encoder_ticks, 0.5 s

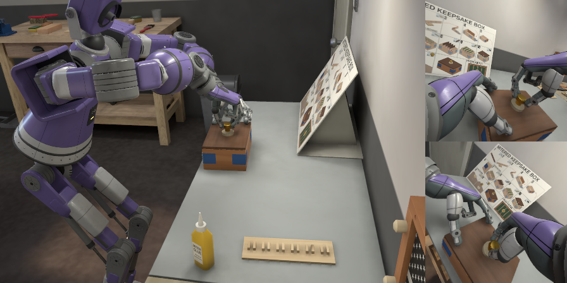R joints 136 36 -107 116 66 -58 65, 512 -29 976, -1 0 -100, 91 41 -1, 18, tips 15 31 125, 25 63 125, 6 64 125, -10 41 60. L joints 100 59 -89 123 27 -28 115, 510 39 953, 7 -79 -61, -100 -4 -7, 88, tips 19 4 125, 23 -99 126, 9 -99 125, -10 -41 65. Torso joints 397. Base. Camera 740 -1145 1507, -21 86 -46, 98 21 -6
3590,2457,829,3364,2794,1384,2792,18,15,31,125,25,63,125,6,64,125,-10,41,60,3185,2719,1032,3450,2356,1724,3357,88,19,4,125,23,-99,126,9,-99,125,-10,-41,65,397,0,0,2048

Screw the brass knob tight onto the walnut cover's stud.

3580,2237,852,3241,2866,944,3468,3,18,49,119,23,54,123,6,56,122,-10,42,57,3187,2716,1026,3445,2362,1723,3353,89,15,5,125,23,-99,126,6,-98,126,-10,-41,65,397,0,0,2048
